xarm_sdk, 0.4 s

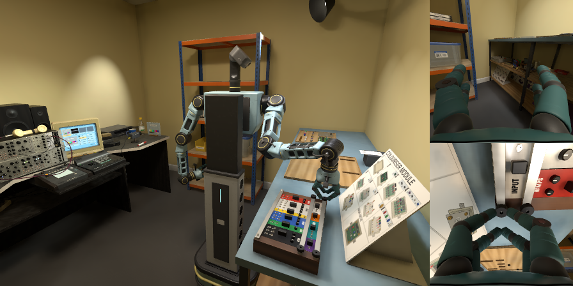R -227 -514 930, 26 -2 -96, 8 100 0, 15, tips 18 -15 130, 19 16 131, -19 6 128, -19 -7 128. L 204 261 733, 83 -54 10, -55 -84 4, 112, tips 19 66 131, 19 -66 131, -19 -66 131, -19 66 131. Base. Camera -1157 -463 1401, 86 43 -28, 44 -90 -2
right.set_servo_cartesian([-227.0, -513.9, 930.0, 179.8, 15.2, 175.3])
right.set_gripper_position(110)
right.move_thumb(18.3, -15.0, 130.2)
right.move_index(18.6, 15.7, 130.9)
right.move_middle(-18.6, 6.3, 127.9)
right.move_ring(-18.6, -6.7, 127.8)
left.set_servo_cartesian([204.4, 260.8, 732.7, 21.1, -84.0, 125.7])
left.set_gripper_position(850)
left.move_thumb(18.6, 66.1, 131.1)
left.move_index(18.6, -66.0, 131.1)
left.move_middle(-18.6, -66.0, 131.1)
left.move_ring(-18.6, 66.1, 131.0)
base.move(0.0, 0.0, 0.0)

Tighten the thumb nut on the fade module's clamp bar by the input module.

right.set_servo_cartesian([-230.7, -504.2, 938.7, 179.8, 15.4, 213.7])
right.set_gripper_position(163)
right.move_thumb(18.4, -18.9, 130.4)
right.move_index(18.6, 19.9, 131.2)
right.move_middle(-18.6, 9.4, 127.9)
right.move_ring(-18.6, -9.8, 127.8)
left.set_servo_cartesian([204.2, 260.7, 732.8, 20.9, -84.0, 125.9])
base.move(-0.1, 0.0, 0.0)
